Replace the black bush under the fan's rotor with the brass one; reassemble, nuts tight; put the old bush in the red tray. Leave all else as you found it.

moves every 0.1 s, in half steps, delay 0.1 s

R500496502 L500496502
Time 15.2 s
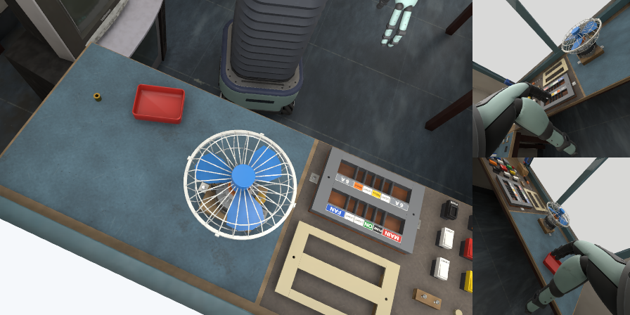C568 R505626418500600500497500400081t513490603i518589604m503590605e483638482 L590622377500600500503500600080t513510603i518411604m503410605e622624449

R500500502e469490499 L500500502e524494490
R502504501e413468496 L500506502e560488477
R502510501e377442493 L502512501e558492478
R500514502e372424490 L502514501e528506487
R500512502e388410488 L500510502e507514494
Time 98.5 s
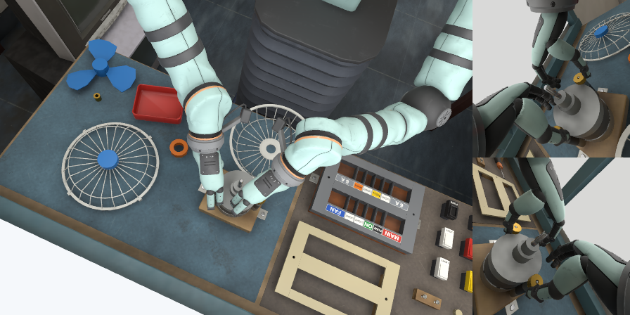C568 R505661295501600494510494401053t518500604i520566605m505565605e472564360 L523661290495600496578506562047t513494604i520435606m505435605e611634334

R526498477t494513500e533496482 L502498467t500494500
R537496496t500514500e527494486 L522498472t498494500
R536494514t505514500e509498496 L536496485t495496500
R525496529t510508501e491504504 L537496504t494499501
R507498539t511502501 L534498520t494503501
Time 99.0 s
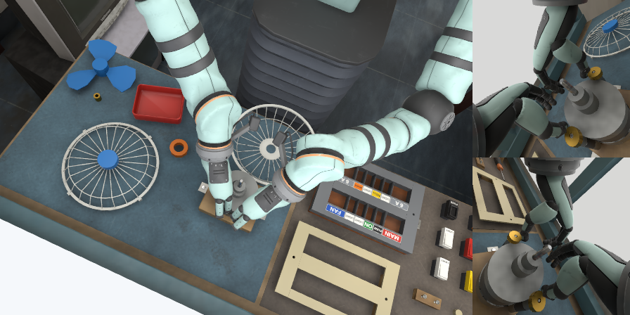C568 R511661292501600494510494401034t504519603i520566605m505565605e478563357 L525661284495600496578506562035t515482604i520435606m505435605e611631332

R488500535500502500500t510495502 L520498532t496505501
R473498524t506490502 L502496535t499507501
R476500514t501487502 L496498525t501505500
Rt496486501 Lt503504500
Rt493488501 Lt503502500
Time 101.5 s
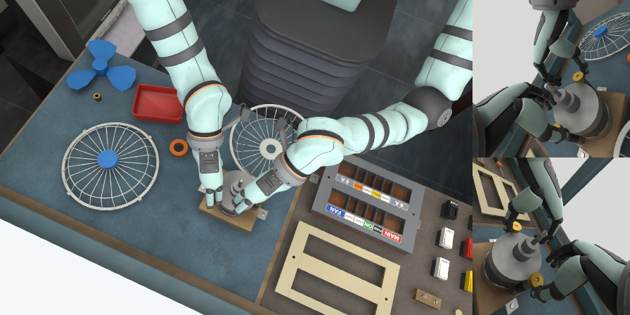C568 R505661295501600494509494401048t513505604i520566605m505565605e472563360 L524661291495600496578506562045t513492604i520435606m505435605e612634335

R524498476t498508500 L495498469t500496500
R533496492t500506500 L515496472t498496500
R534494510t503504500 L530496479t496497500
R527496525t505502500 L535498495t494500500
R514496534t506498501 L535498512t494503500
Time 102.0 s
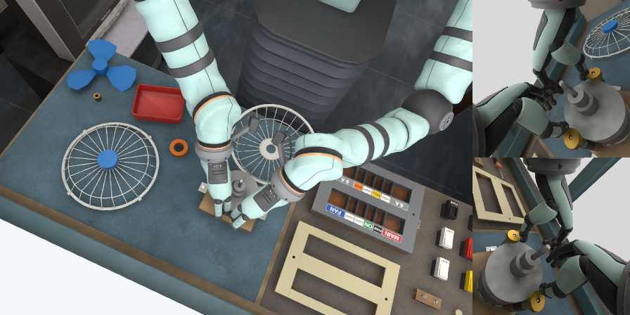C568 R510661292501600494510494401034t507519604i520566605m505565605e477564357 L525661284495600496578506562035t516483604i520435606m505435605e610631332

R495498535t506494501e484498509 L526498526t495506500
R479498529t504490502e481498511 L510498535t498508501
R467500516t500488501 L491498533t500506501
R463500496t496487501 L474496526t502504501
R467500481t492490500 L466498511t503502500
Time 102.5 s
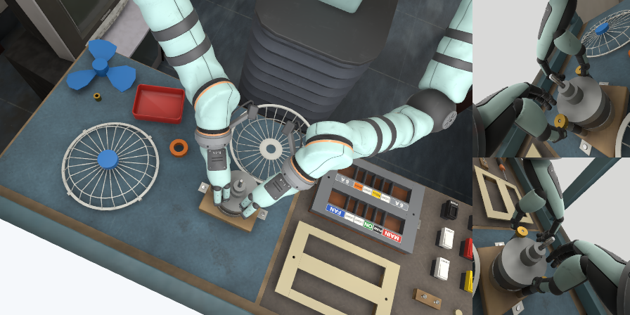C568 R508661298501600494509494401039t522514604i520566605m505565605e473563360 L528661290495600496578507562043t509490605i520435606m505435605e615635335

R481500469t491496500 L467498491t504499500
R502498467t490504500 L478498476t503496500
R521498473t494509500 L494498467t502493500
R534498489t498512500 L513498469t499493499
R537496508t503512500 L530496477t496494499
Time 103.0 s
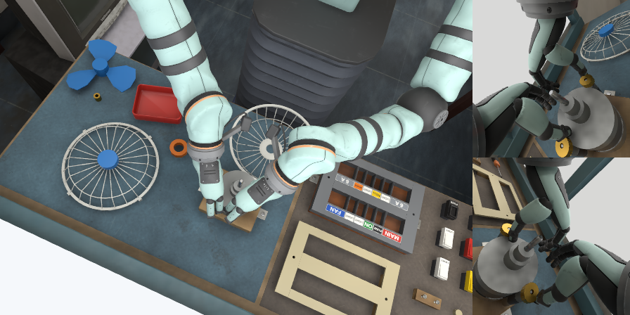C568 R507661291501600494510494401049t505504604i520566605m505565605e476563358 L521661286495600496578506562042t517489605i520435606m505435605e608632333

R532496524t508510501 L539496492t495497499
R517496535t511503501 L538498512t495501500
R499498537t511496502 L528498527t496504500
R480500531t508491502 L510496535t498507501
R469500515t503489502e487498509 L491496533t500508501
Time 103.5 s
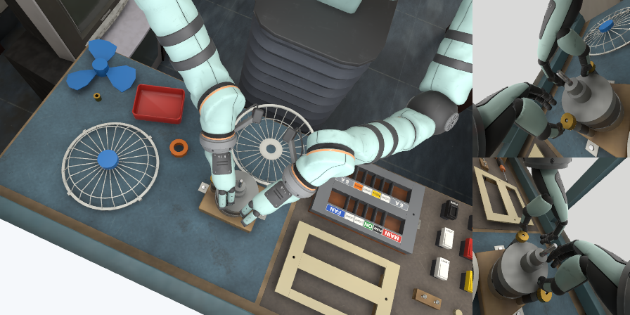C568 R511661297500600494510494401031t516522604i520566605m505565605e475563359 L529661287495600496578507562034t510481603i520435606m505435605e615634333

R465498495t498491501e497498502 L474498526t503507501
R471500479t494494500 L466500511t505504501
R485500469t493500500 L465500492t507499501
R504498468t494506499 L477498477t506495501
R523500474t498509500 L494498467t503492500
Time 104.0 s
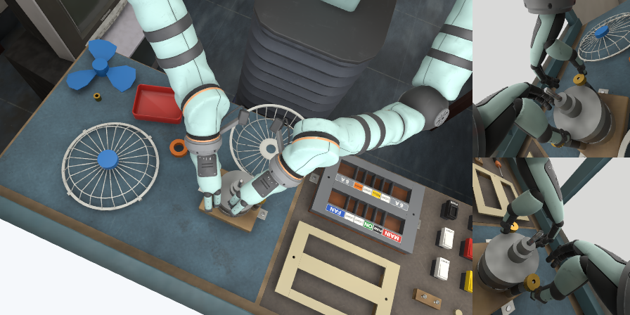C568 R505661294501600494510494401048t512505605i520566605m505565605e474563359 L522661290495600496578506562047t514495605i520435606m505435605e610634334

R535498490t501508500 L514496471t499493500
R537496511t503505500 L530496479t496495499
R528496527 L535496495t494498500
R511496534t502498500 L535496512t493502500
R493496532t501496500 L524498524t495506500e526510506
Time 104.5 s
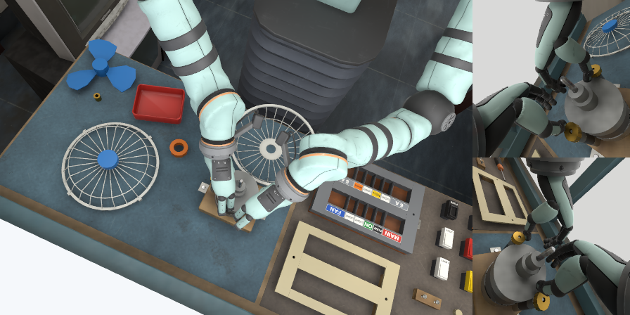C568 R511661294501600494510494401035t513518604i520566605m505565605e477563357 L527661284495600496578507562032t514479604i520435606m505435605e611632332

R477498526t500496500 L508498533t498509501e514508510
R475498517t498496500 L499498530t500510501e504508509
L497498519t504508501
Rt496501500 Lt506505500
Lt504501500
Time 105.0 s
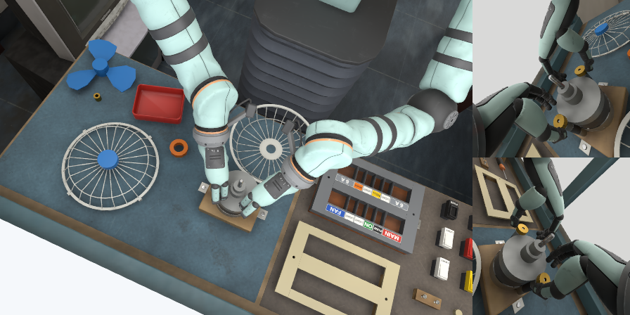C568 R508661299501600494509494401042t514511604i520566605m505565605e472563360 L528661290495600496578507562042t510490605i520435606m505435605e615634334

R500498500 Lt502498500
Rt499503500 Lt501497500
Lt500497500
Rt500504500 Lt500497500
Lt500497500
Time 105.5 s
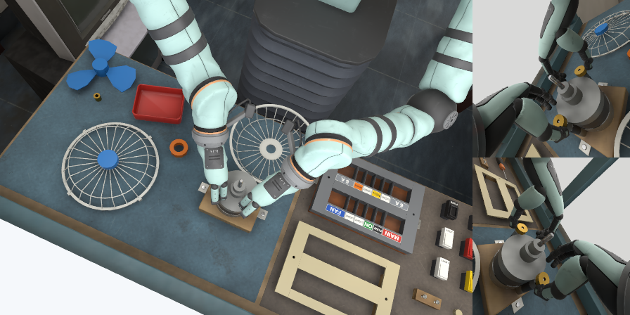C568 R508661298501600494509494401042t511511604i520566605m505565605e472563361 L528661290495600496578506562042t513489604i520435606m505435605e615634334

Rt501504500 Lt500497500
Rt501504500 Lt500496500
R498496497t501505500 L497498502
R488496489 L484498509
R482498481 L473496507t501495500
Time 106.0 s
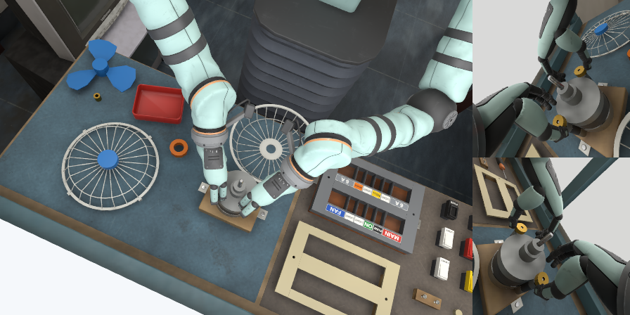C568 R507661298501600494510494401042t511511604i520566605m505565605e472563361 L528661290495600496578506562042t512489605i520435606m505435605e615634334

R489498474t502507500 L468496496
R503498469 L473498482t502492499
R519496475t504505500e537496479 L488498472t499491499
R530496487t503502500e533498482 L508496470t498493499
R533496506t501497500 L524494478
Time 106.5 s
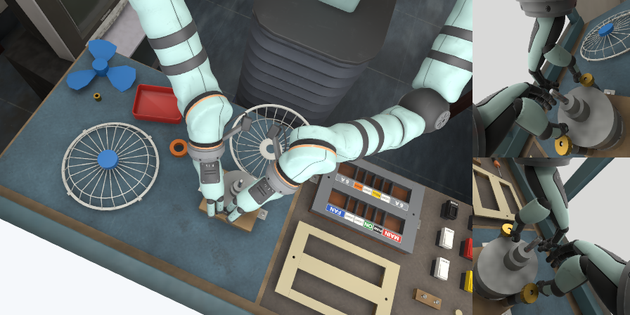C568 R507661291501600494510494401036t513517605i520566605m505565605e477563358 L522661286495600496578506562036t515483604i520435606m505435605e609632332

R529496521t499496500 L530496491t499501500
R515496531t499496500 L530496508t499504501
R496496532 L523496523t499505501
R479498527 L510498532t500506501
R474498518t498498500 L494498533t502506500
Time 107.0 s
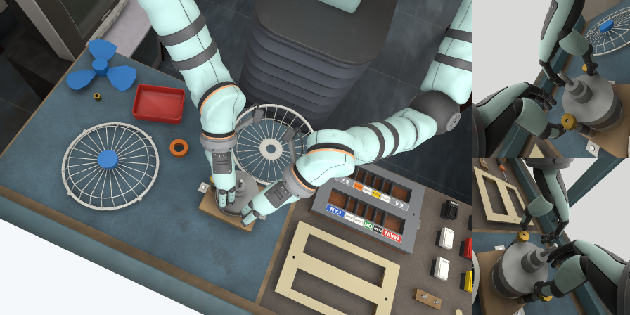C568 R511661297501600494509494401039t515514605i520566605m505565605e476562358 L529661286495600496578507562036t510483604i520435606m505435605e615633332

R482498510 L479498527
R492498503t497501500 L470498513t504501500
Rt498502500 L468498496
L476498483t501498500
L492496474t499497500
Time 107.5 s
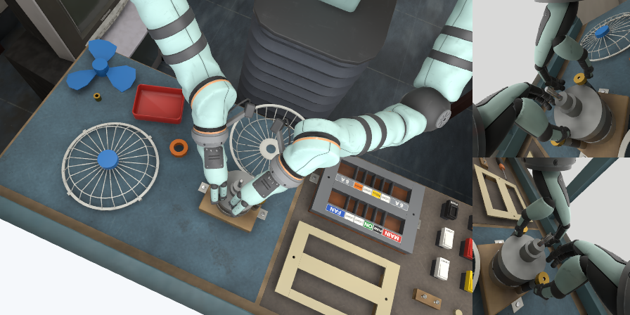C568 R507661298501600494509494401042t512511605i520566605m505565605e472563360 L523661290495600496578506562043t515490605i520435606m505435605e611633334

Rt499503499 L507496471t498497500
L523496477t497498500
Rt500504499 L534498489t496500500
Rt501504500 L535498505t497503500
L528498522t498505500
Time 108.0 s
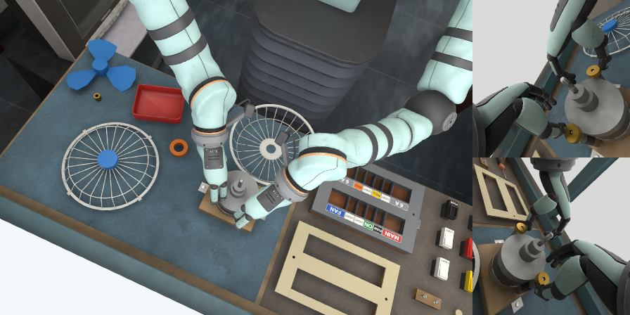C568 R507661298501600494509494401042t511511604i520566605m505565605e472563360 L526661284495600496578506562036t513483604i520435606m505435605e612631331

L513498532t499505500
Rt501505500 L496498532t501503500
Rt501505500 L480498524t502501500
Rt501505500 L472498512t503499500
Rt501505500 L471496496
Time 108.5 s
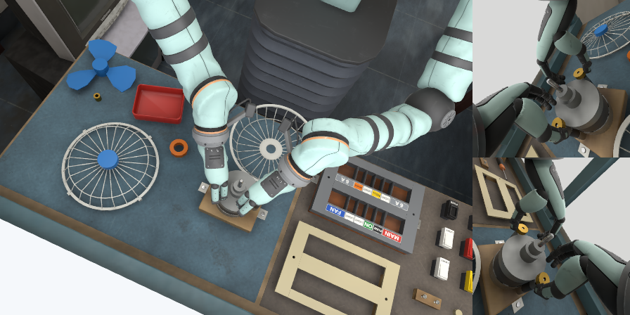C568 R508661299501600494509494401041t512512604i520566605m505565605e472563360 L526661291495600496578506562044t512491604i520435606m505435605e614634334

Rt501505500 L477496482t501496500
L491498472
L507498471t498497500
L523496477t497499500
L534498489t496501500
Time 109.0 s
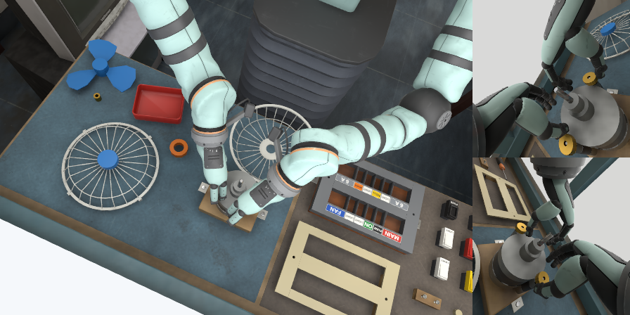C568 R507661299501600494509494401041t513512605i520566605m505565605e472563360 L523661285495600496578506562037t515484604i520435606m505435605e609631332

Rt500506499 L535498505
L528498519t499505501
L513498530
L502498530t501503501
L497498519t502501500
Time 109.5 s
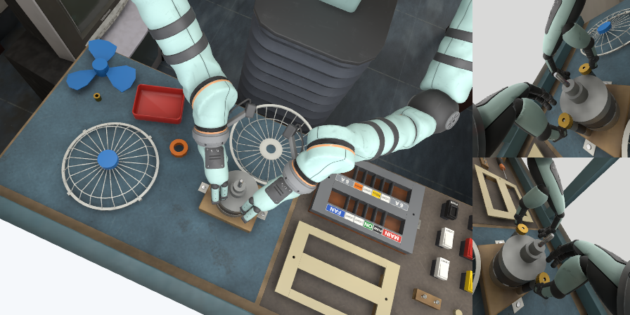C568 R508661299501600494509494401041t513512604i520566605m505565605e472563360 L529661288495600496578507562041t510488605i520435606m505435605e615634333

Lt503500500
Rt499506500
Lt502498500
hold
hold
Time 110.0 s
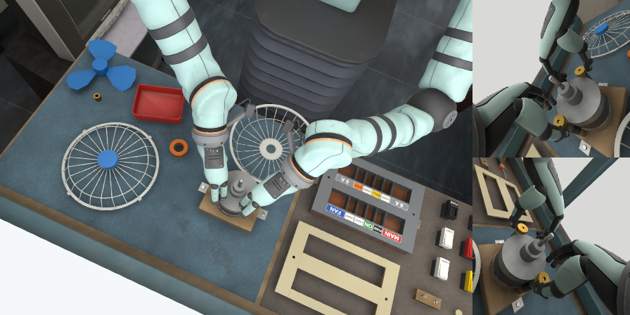C568 R508661299501600494509494401041t513512605i520566605m505565605e472563360 L528661290495600496578506562042t513489605i520435606m505435605e615634334

Rt500507499 Lt500497499
hold
Lt500497499
Lt500497500
Lt500496500
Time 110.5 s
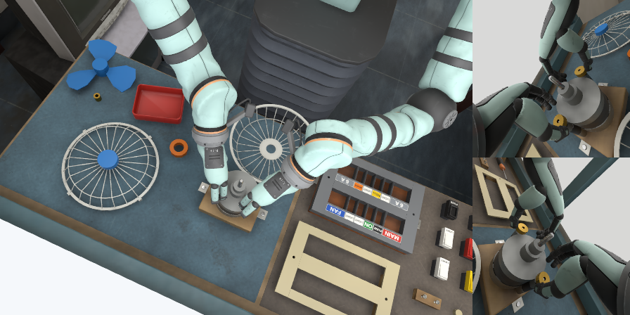C568 R508661299501600494509494401040t513513605i520566605m505565605e472563360 L528661290495600496578506562041t513488604i520435606m505435605e615634334

Lt499496500
L491498504
L477498509
L470498502
L472498488t499495500
L484498477
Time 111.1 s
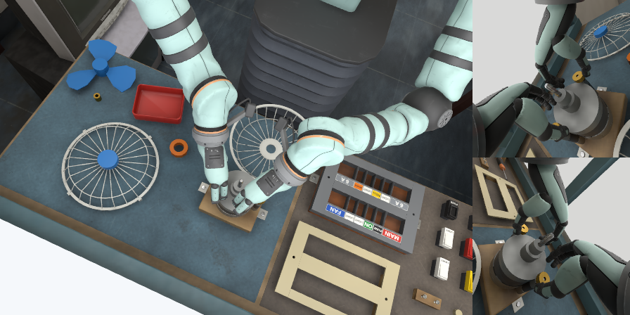C568 R508661299501600494509494401040t513513604i520566605m505565605e473563360 L524661291495600496578506562041t514488604i520435606m505435605e611634334

L498496470t498498500
L515496472
L527496483t498501500
L532498500t500503500
L531498513t501504500
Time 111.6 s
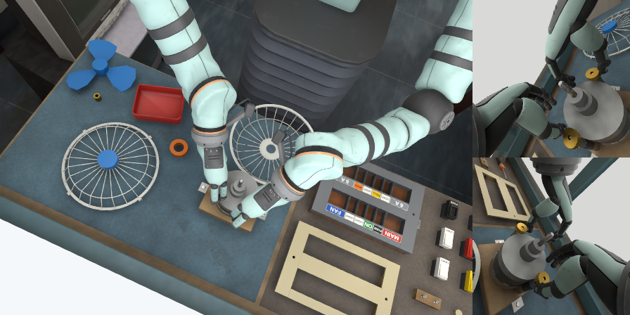C568 R508661299501600494509494401040t513513604i520566605m505565605e472563360 L525661284495600496578506562036t512483604i520435606m505435605e611631331

L518498526t501505500
Rt500507499 L504496534t502504500
L488498528
L474498518t503500500
L469498505t502498500
